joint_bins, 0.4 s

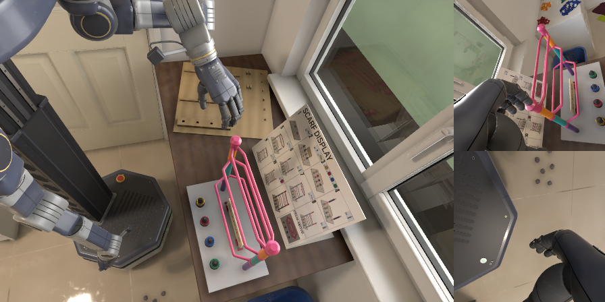R joints 70 0 -66 18 -15 -38 30, 66 -225 464, -81 12 -58, 50 -38 -78, 96, tips 15 -12 123, 21 106 124, 4 106 125, -13 107 122, -28 104 102. L joints 38 80 -58 117 68 -94 36, 434 80 1149, 4 1 -100, -85 53 -3, 67, tips 15 -6 124, 21 -88 126, 4 -88 125, -13 -89 122, -28 -91 108. Torso joints 635. Base. Camera 496 -329 1656, -1 53 -85, 97 22 12

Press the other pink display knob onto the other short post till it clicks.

123 130 123 127 136 128 131 255 128 128 128 128 128 128 128 128 128 128 128 128 128 128 128 144 126 141 163 145 112 144 186 128 128 128 128 128 128 128 128 128 128 128 128 128 128 128 128 128 128 128
